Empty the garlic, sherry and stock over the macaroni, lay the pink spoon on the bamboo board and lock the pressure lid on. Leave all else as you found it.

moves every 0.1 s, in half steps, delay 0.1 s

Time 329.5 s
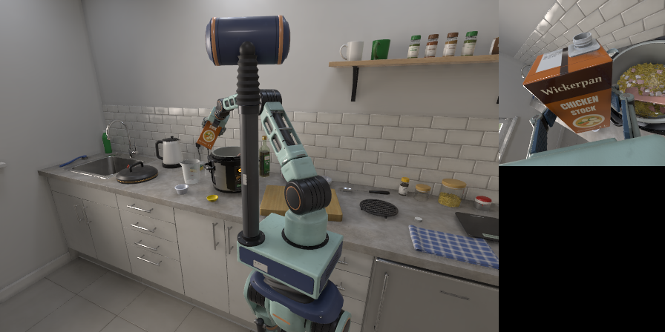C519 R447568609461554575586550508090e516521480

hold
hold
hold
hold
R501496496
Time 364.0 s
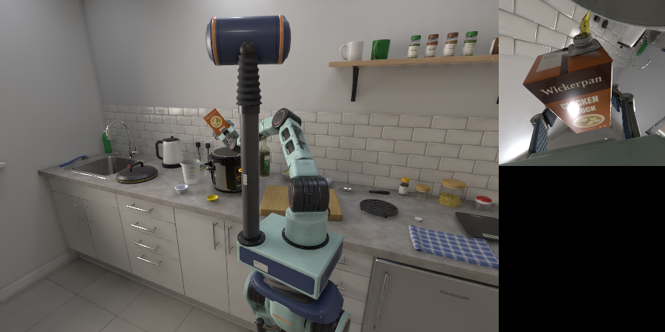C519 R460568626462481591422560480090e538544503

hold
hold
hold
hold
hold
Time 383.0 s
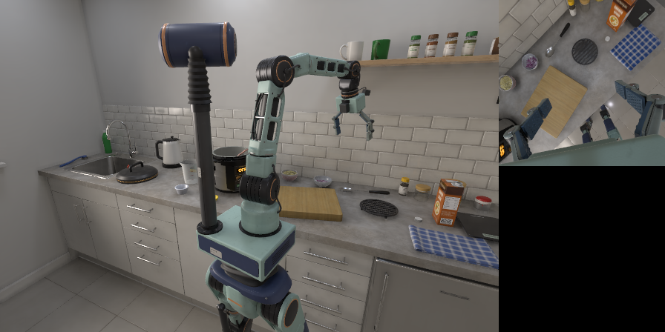C519 R609561516526595518558500418136e516497457

B493536500
B493537501
B493537501
B493539500
B493539500
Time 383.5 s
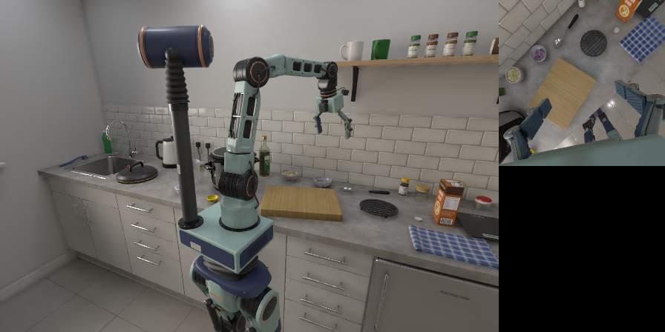C519 R589561525526595518558500419136e497497465

B493539500
B492539500
B492541500
B492541500
B492541500
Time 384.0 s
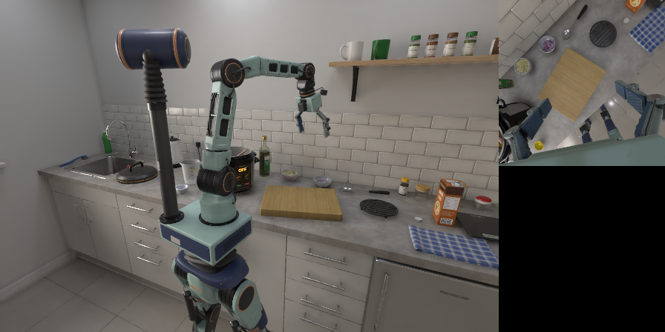C519 R569561535526595518558500419136e477497475

B492540500
B493541500
B493540500
B492540500
B492540500
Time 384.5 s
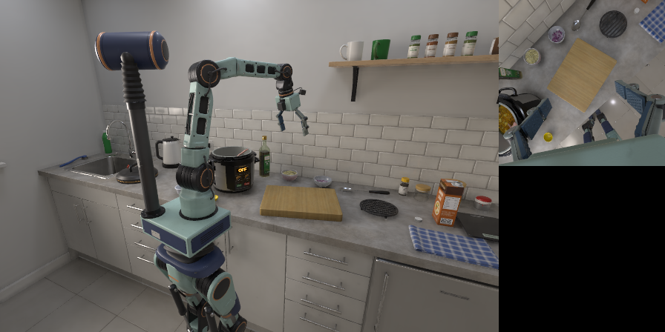C519 R550561544526595518558499419136e456497484

B492540500
B493540500
B493539500
B493538500
B493537500
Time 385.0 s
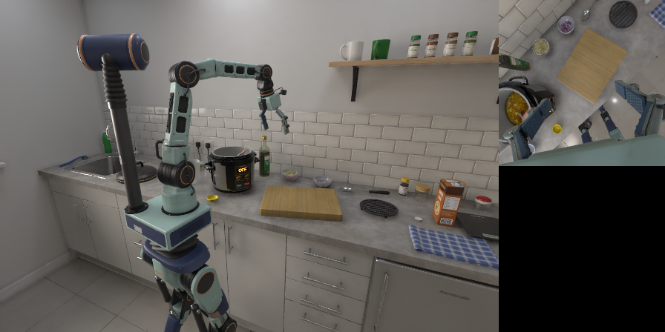C519 R528561554526595518558499419136e437497494

B493536500
B493535500
B493534500
B493533501
B494532501
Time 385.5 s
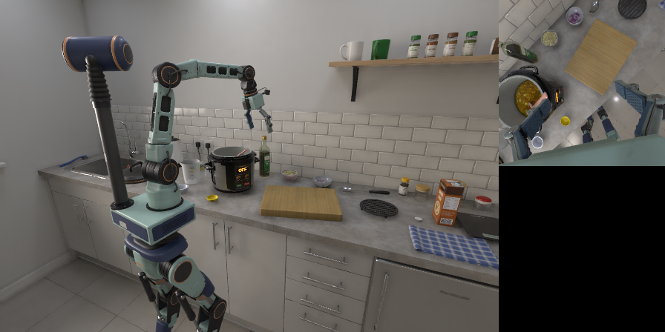C519 R511561562526595518558499419136e419497502

B494531500
B495530500
B495529500
B495527500
B495525500
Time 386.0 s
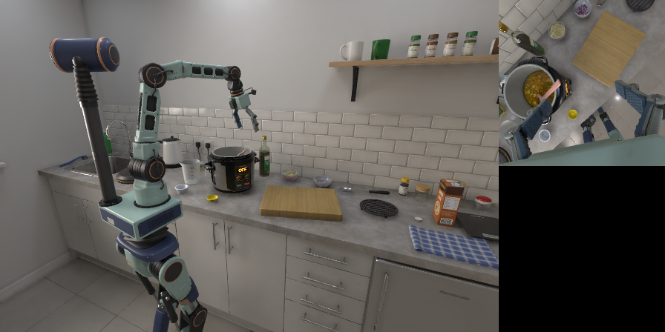C519 R497561568526595518558499419136e404497509

B495523500
B496522500
B496521500
B496519500
B497517500
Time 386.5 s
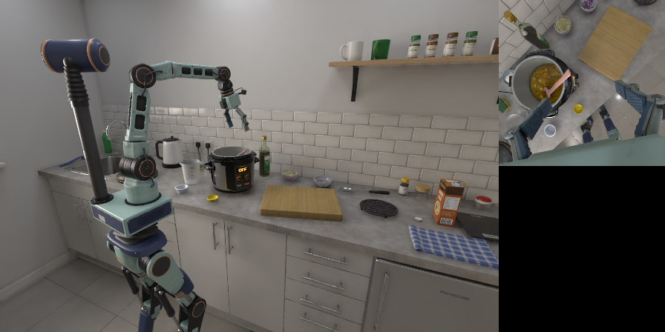C519 R485561574526595518558499419136e393497514

B497515500
B498513500
B498511500
B498510500
B498508500
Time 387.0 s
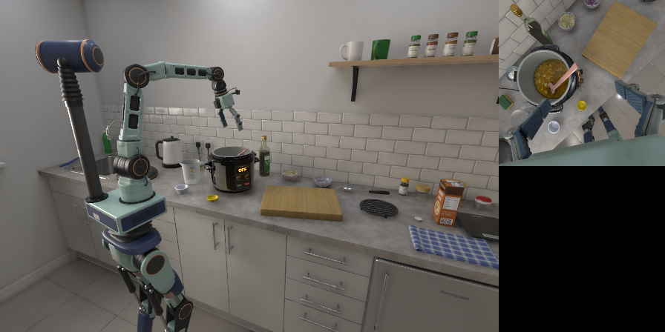C519 R479561577526595518558499419136e387497517

B499506500
B500503500
B500502500
hold
hold
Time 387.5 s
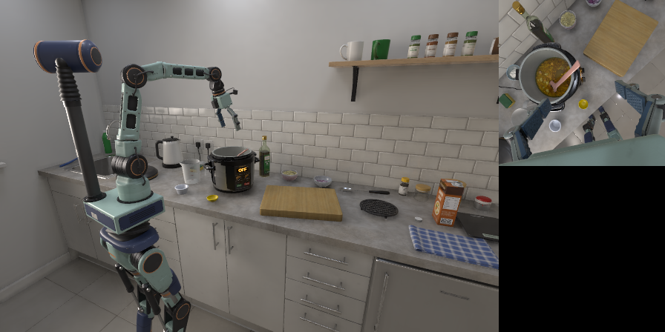C519 R477561578526595518558499419136e385497518

hold
R503504505494488499500
R505506512487474495500
R510508519481462493500
R511512523475454492488
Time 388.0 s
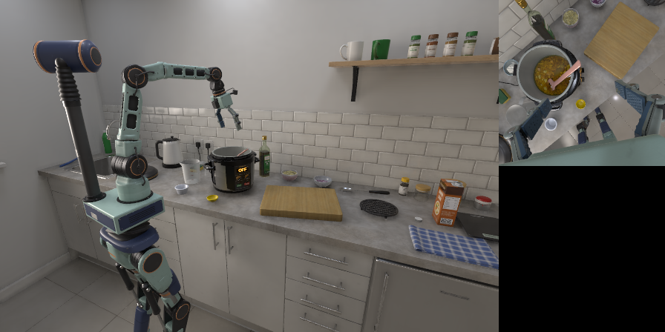C519 R478562579526595515568493427136e387498521

R513512524473450491500
R512510526475448494478
R513510524474450496500
R513512524474450496488
R512510526474450496500
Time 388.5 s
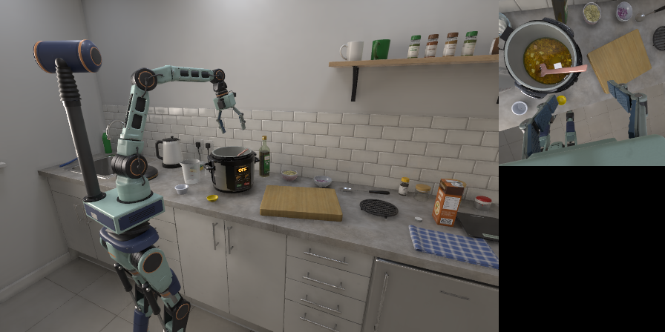C519 R481565586527596504592475471111e393502531

R510510525474450498482
R510510525472448497500
R512512526473450500481
R510510525473450502500
R510512525473450502487
